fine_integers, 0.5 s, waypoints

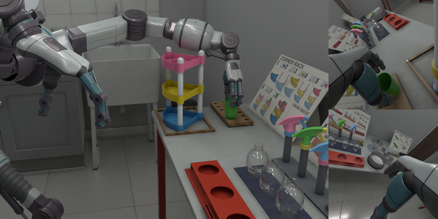R 614 -322 358, 0 0 -100, 100 0 0, 119, tips 21 -14 152, 30 130 154, 6 130 155. L 805 584 111, 0 0 -100, -49 87 0, 77, tips 21 -10 153, 33 -106 154, 9 -107 154. Base. Camera 1031 -910 624, -32 88 -35, 94 34 -1
61432,-32243,35839,22203,22191,30,11900,2129,-1359,15191,2994,12958,15360,575,13025,15452,80512,58424,11130,-8010,30356,16,7658,2121,-951,15318,3349,-10645,15442,912,-10653,15429,0,0,0

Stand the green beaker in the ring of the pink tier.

61402,-32241,35816,22203,22193,33,11900,2125,-1353,15192,2996,12954,15362,572,13022,15453,80424,58480,9883,-8017,30346,12,7384,2122,-1155,15317,3349,-10444,15442,912,-10452,15429,-19,2,-1
